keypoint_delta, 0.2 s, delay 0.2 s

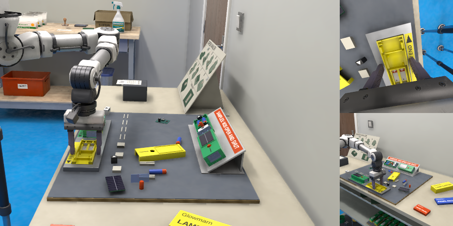R -229 486 1000, 0 100 -1, -100 0 -6, 67. Base. Camera 1346, 2 33 94, 100 -5 0

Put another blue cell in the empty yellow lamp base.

R555471481494500502506500499
